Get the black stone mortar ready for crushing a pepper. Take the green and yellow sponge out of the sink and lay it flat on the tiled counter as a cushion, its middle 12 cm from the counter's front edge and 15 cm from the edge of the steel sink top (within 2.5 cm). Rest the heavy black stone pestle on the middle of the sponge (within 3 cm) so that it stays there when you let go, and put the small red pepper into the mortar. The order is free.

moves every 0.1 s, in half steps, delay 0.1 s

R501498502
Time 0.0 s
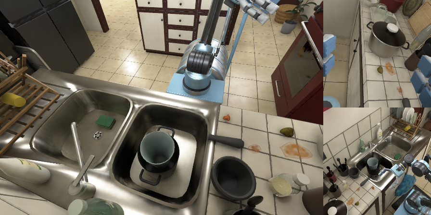C553 R582550374576537447448486416120

R488506502502504501500
R465516500506508505500
R439530498509514510500
R417540494512520513500
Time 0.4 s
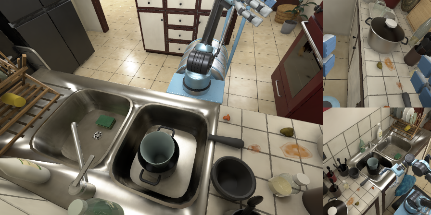C553 R578552374574540445445487417120

R404548494515524514500
R396550494515526514500
R394552495515528514500
R394552495516528512500
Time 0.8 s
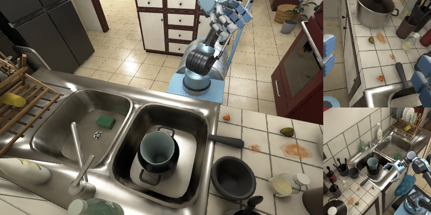C553 R558562372560551438433489426120

R394552495516528510500
R392550495515530508500
R392550495515530508500
R393550497515530508500
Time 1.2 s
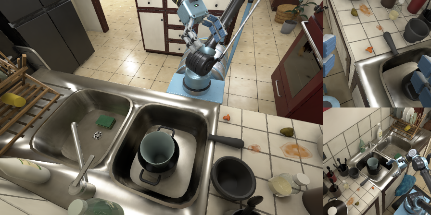C553 R537573371545560433420492440120

R392550495512530507500
R392550495512530505500
R392548495512530505500
R390548496509530503500
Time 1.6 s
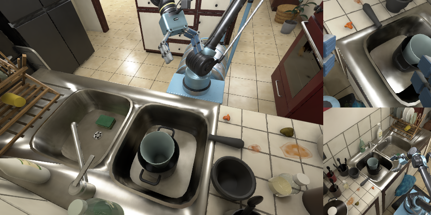C553 R515583369530566431410495456120

R391548498509530503500
R390548496509530501500
R392548495509530501500
R392548495507530502497
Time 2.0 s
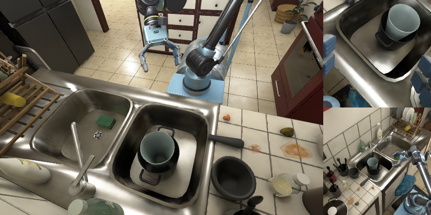C553 R493593368516571431403497475120

R393548497509530501500
R393548497509530501500
R393550497511530501500
R394552497510528499500
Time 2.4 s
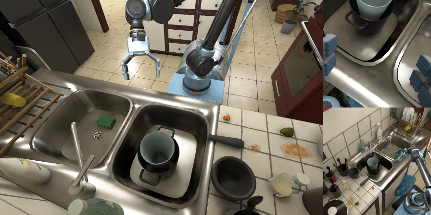C553 R472603367502574433400498494117

R394552497510526499500
R394554497513526500500
R397556498515524500500
R399558498516522497500
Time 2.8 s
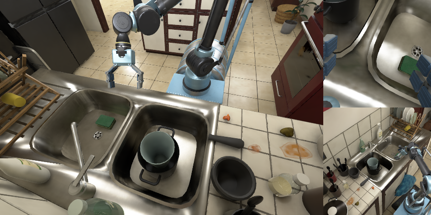C553 R451615366492579440401499512117

R399560498518520497500
R401564499520518496500
R403566498520516496500
R406566500522514495500
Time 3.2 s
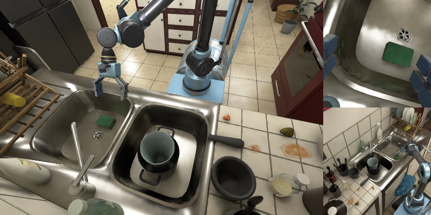C553 R431627365488586451403500524117

R412568500522512495500
R423572501519510494500
R446566500513508496500
R471554501
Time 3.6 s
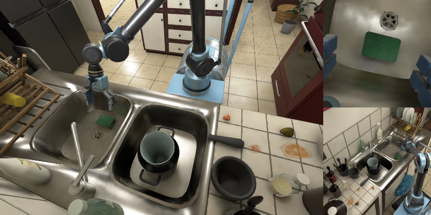C553 R414642365488592464405501532117

R490534503504502501500
R497514505
hold
hold
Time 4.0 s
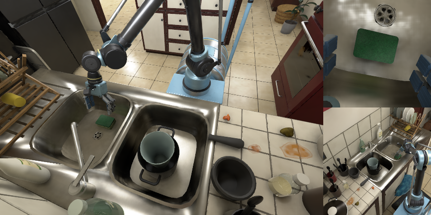C553 R412648365488593466406500533117

hold
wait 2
R501496502
hold
hold
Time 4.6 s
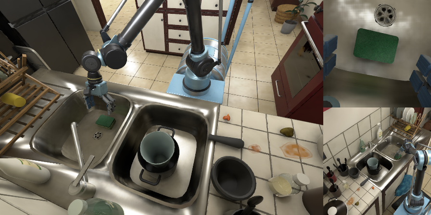C553 R412648365488593467406500533117

hold
R499514498
R496534493
R491556486
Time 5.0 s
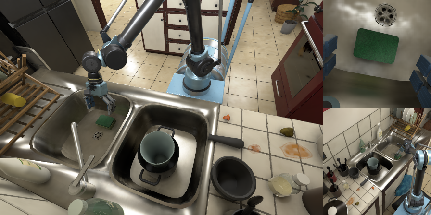C553 R412650364488593466406500533117

R493566483
R493566485
R495558489
R496546493
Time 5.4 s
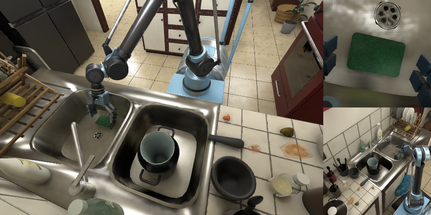C553 R410663361488593466406500533117

R499534496
R500518500
hold
hold
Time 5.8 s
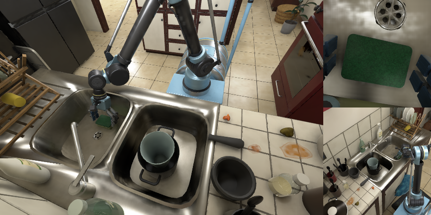C553 R410670360488593466406500533117

R500498500500500500464
R500498500
hold
hold
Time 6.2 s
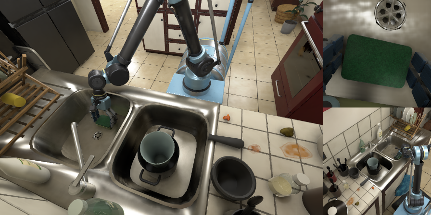C553 R410670360488593467406500533095

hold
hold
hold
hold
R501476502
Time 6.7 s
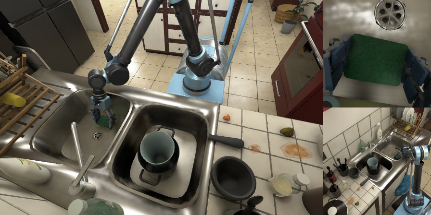C553 R410669360488593467406500533083

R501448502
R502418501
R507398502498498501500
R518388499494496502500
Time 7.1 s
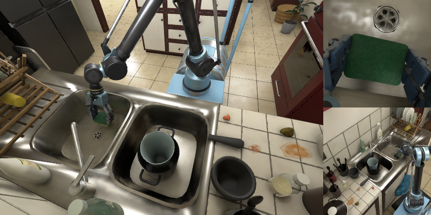C553 R410658360488594467406500533086

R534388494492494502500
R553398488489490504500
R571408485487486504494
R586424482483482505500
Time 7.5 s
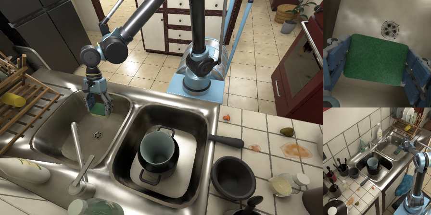C553 R418637358488591461404500528087

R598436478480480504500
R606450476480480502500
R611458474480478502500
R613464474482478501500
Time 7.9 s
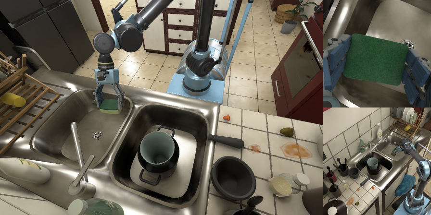C553 R437625354492586449401500515083

R613468474484478501500
R615474471487478498500
R616480471489476499500
R616484469491476499500
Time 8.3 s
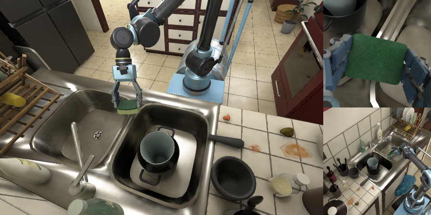C553 R460619348499580440400500500082

R616486469491476499500
R616488469493476498500
R618492468495476497500
R617494466495478497500
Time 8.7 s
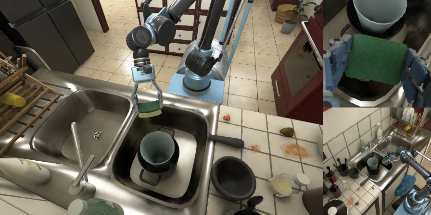C553 R483617342509578438401499485082

R617496466497478497500
R617498466499476498500
R617500466499476498500
R617500466500478500500
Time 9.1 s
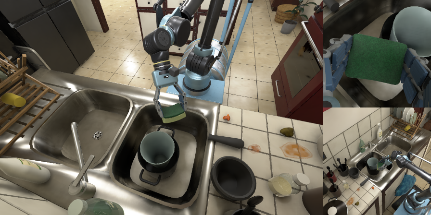C553 R506617335519578440405500470082

R616500471502478499500
R616498471504478501500
R616498471507478502500
R618500470507480504500
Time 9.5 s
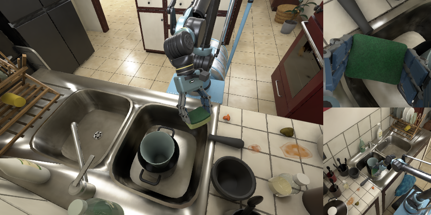C553 R529617328526580445410499457082

R619500472509480503500
R620500474509480503500
R618498476512480505500
R619500478512480507500
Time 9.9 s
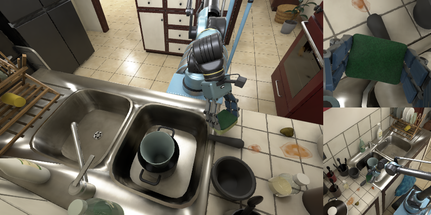C553 R553617323529584455416499445082

R619500478515480508500
R615500479516482510500
R605498480516484510500
R583498485511488509500
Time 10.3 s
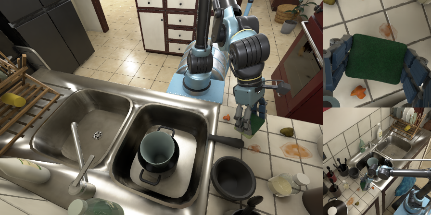C553 R575618318527591468424499435082

R562498491508490506500
R535498498505494503500
hold
hold
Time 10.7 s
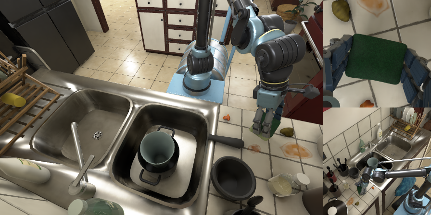C553 R586618316524594474427499431082

hold
R501516504
R501536504
R501554504
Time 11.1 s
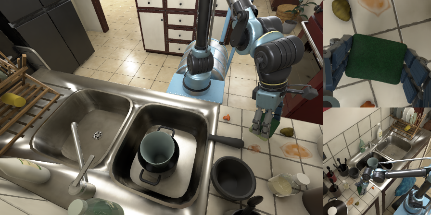C553 R586620317524593474427500431082

R501558504500502500500
R501550504
R501538504500500500531
R501520502
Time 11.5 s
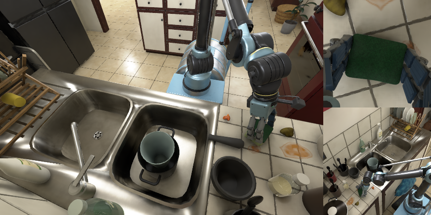C553 R586631317524593474427500432083

hold
hold
hold
hold
R493476511
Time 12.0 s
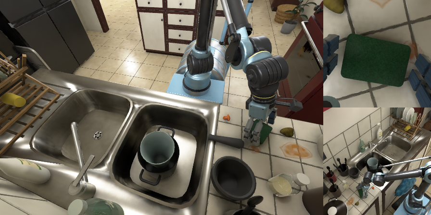C553 R586633317525593474427500431113

R482456522498502499485
R463442543492508494500
R449440558486512488465
R433444569478516484500
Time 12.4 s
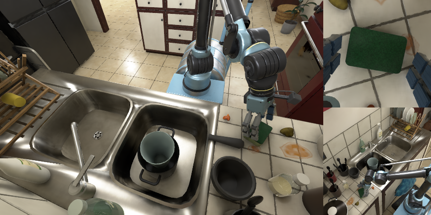C553 R582626321525593472426500433101

R426450571475518480475
R425454569473518481500
R431456561476518484485
R446464548480516489500
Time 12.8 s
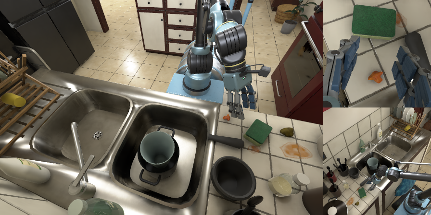C553 R568616334533583455419501442061

R460474533485512492500
R478486517
hold
hold
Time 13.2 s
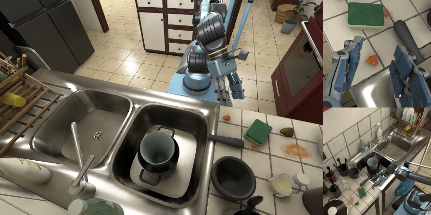C553 R560610342534575444414500449052

hold
hold
hold
hold
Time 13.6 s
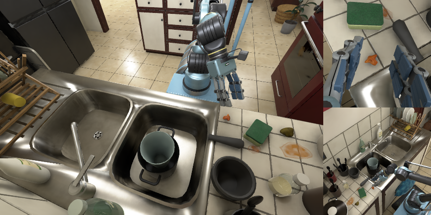C553 R560610341534576444414500449052

R501498504
hold
hold
hold
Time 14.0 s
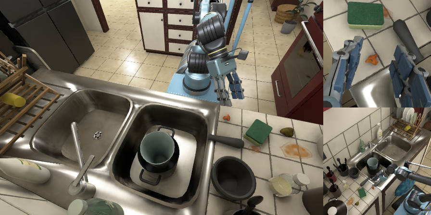C553 R560610342534576444414500449052

R501502502498506501500
R502506501498514499497
R504512501499520498500
R506518498500524500500
R510540491500522500500
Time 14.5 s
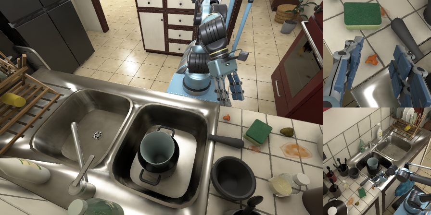C553 R560612342529575441410500456049

R510560484500518500500
R509568481500510500500
R507564483
R505552490
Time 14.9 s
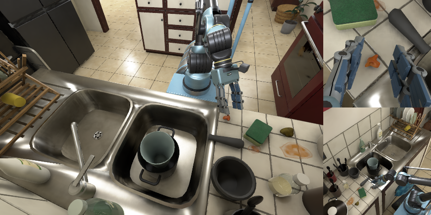C553 R562623338521575438405500468049

R503536495
R500518500
R501506502
hold
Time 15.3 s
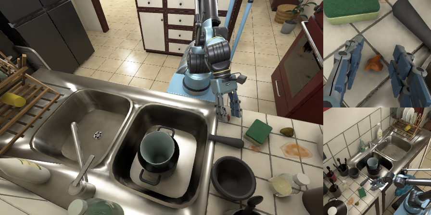C553 R562631336521575438405500468049

R501498502500500500478
hold
R501498502
hold
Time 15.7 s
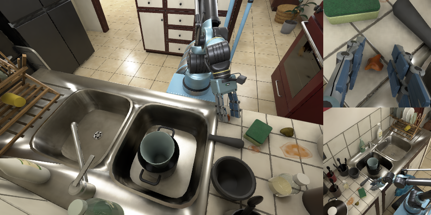C553 R562631337521575438405500468036

hold
hold
hold
hold
R499476498
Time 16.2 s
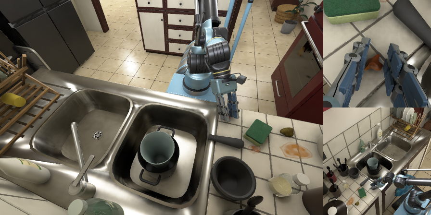C553 R562631337521575438405500468030

R496454489502500501500
R489440466507500504500
R483440438514500504500
R476444415518500505500
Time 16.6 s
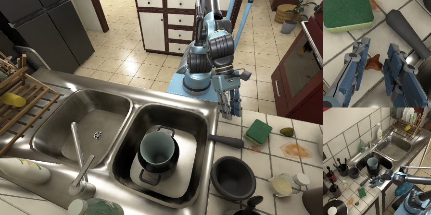C553 R561623332520578440405500468030

R474450408521500506500
R473452406519500509500
R474452408519498509500
R474458408522498510500
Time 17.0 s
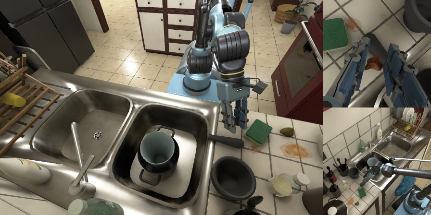C553 R556613313517587453406500467030

R473464404524500509500
R471474400526500509500
R471482400526498509500
R473492406526498511500
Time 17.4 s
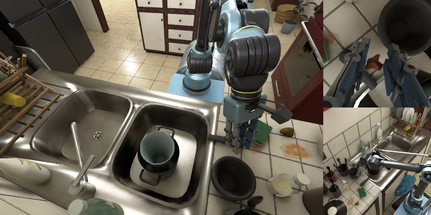C553 R550606293512594469406500466030

R476498413524498511500
R479502433519500509500
R486502454514500506500
R494500479
